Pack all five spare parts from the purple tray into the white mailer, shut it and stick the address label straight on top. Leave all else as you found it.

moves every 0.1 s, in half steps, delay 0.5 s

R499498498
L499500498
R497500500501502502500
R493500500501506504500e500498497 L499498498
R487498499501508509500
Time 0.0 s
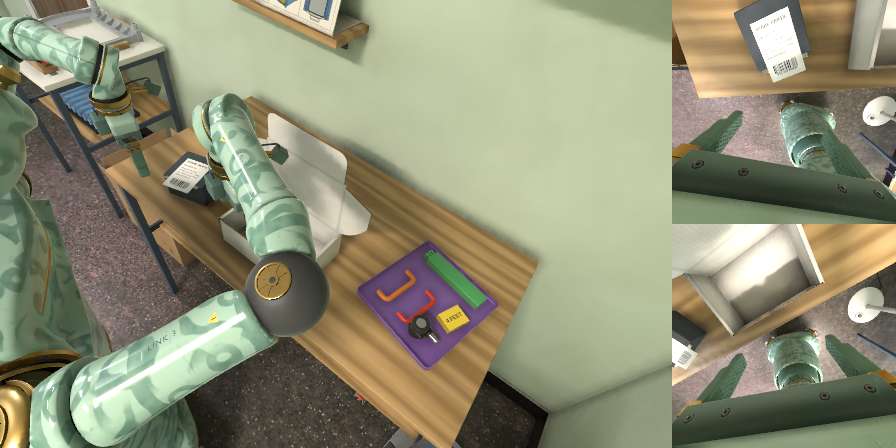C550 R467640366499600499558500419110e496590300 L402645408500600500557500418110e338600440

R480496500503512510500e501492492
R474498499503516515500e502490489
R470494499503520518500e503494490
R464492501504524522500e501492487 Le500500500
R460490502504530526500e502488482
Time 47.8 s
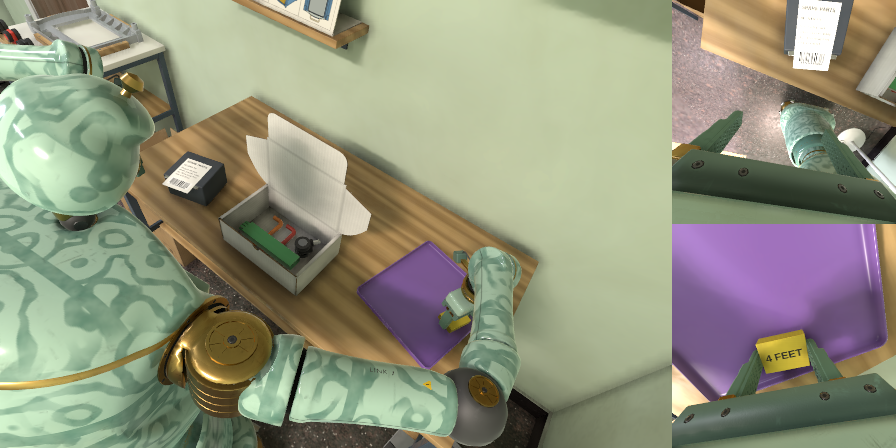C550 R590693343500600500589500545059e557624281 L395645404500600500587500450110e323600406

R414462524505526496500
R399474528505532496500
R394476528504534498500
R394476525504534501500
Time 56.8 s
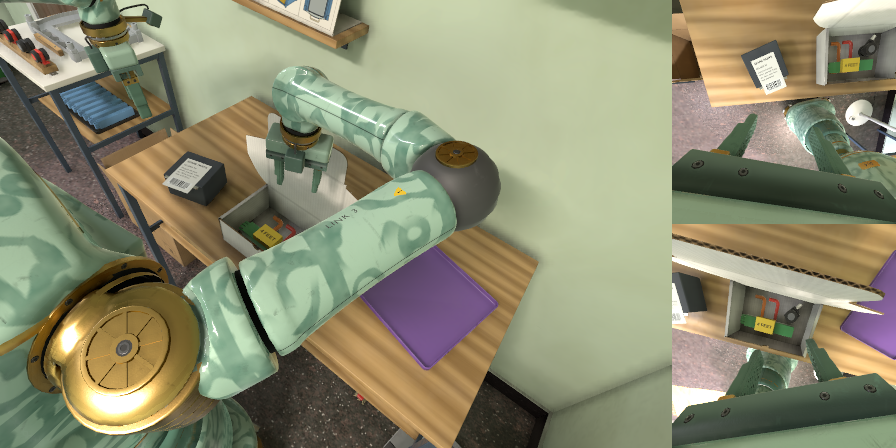C550 R495630382497599512599505486057e537563318 L414614413510599499552494415072e336567408

R544502498508464501497 L550522521503536490500
R543502499508464501500 L549522523504538492492
R540504499507462499497 L547522521504538492500
R540508499507462499500 L550522521503536490496
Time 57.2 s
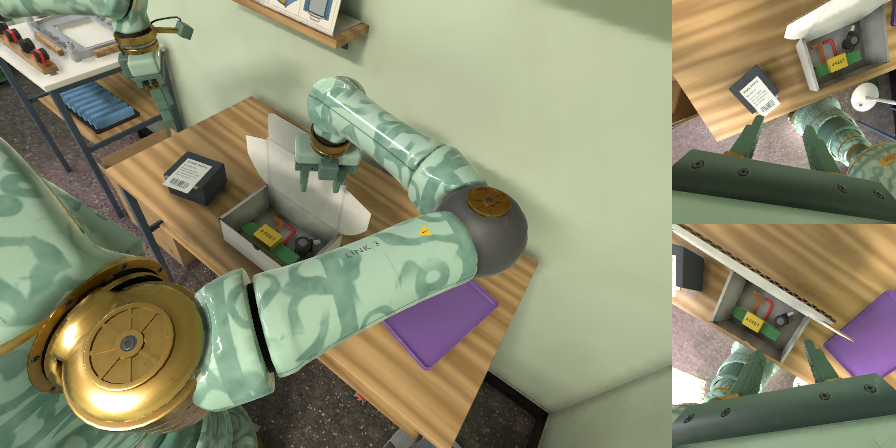C550 R506630380493598517599505514051e543568308 L426619418515599497525493404055e345572411

R538510500507462499497 L550522521501536492500
R537510501507462499500 L549522523504538492500
R534512504507462499497 L547522521504538492500
R531512503507464499500 L549522520504538492500
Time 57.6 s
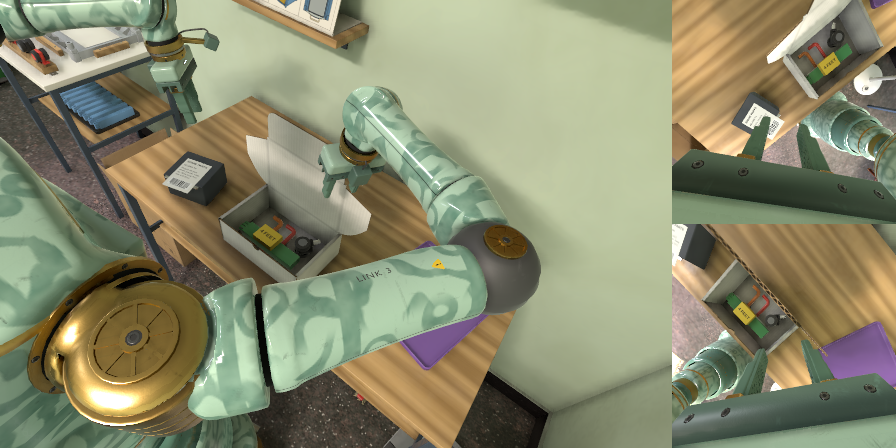C550 R516630380486597520591504541045e546573301 L437624423520598494496494400038e354579413

R525510503506472501497 L549520520504536492500
R516506500504480499500 L545520521502534493500
R507504499 L534516517502528493500
L523510510502518496500
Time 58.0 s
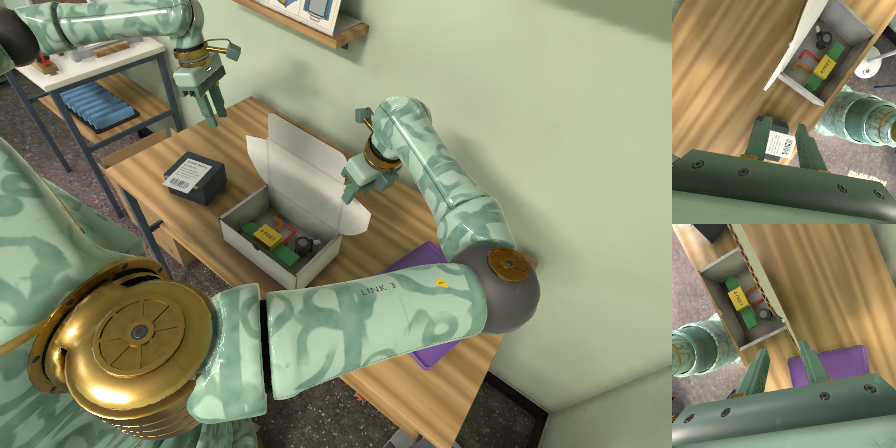C550 R524633380480596521575501566039e547578298 L448629428523597489468496405034e365585414

R497498500500500500500 L512502506
L503498500502502499500
R500498500500500500497
R500498500500500500497
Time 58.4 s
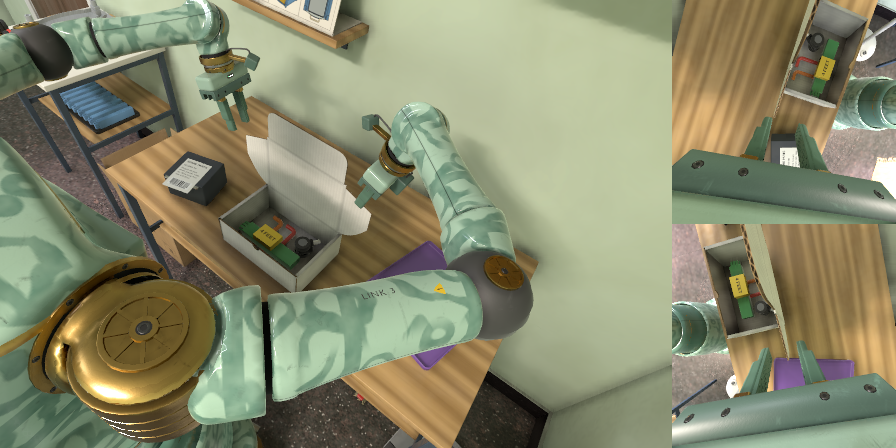C550 R529635381476595520561498579036e547581297 L458634432525595483444500417034e377589413

R499498498500500500497
L500500500
hold
hold
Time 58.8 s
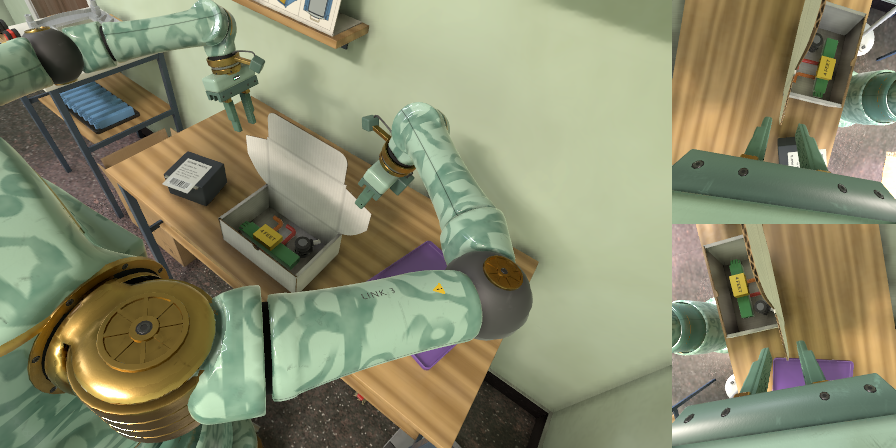C550 R529635381476595520561498579036e547581297 L460635433525595482439501421034e382590412

hold
hold
L499498498
hold
L499496498
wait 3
R496512501 L505512493500500500497
R494526502500500500496 L513526487500500500495
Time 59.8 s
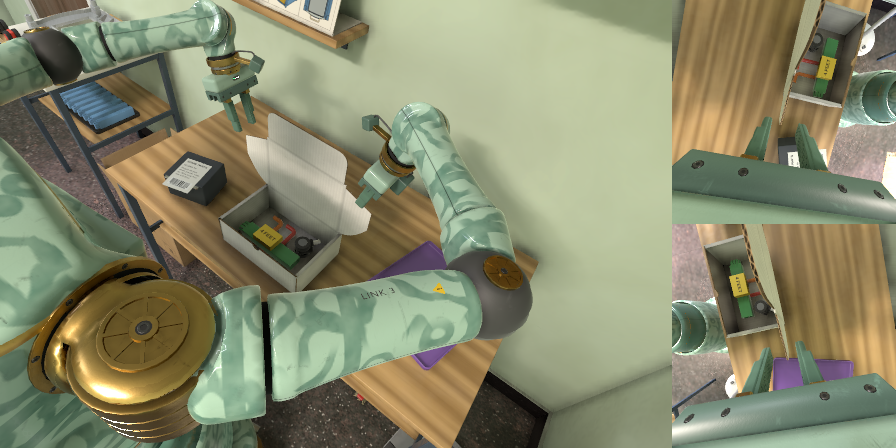C550 R529635381476595520561498579033e547581297 L460635433525595482439501421034e381590412

R493532501 L516530485
R493532501500500500493 L517530486500500500497
R493532501 L517528486
R493530501 L514526486
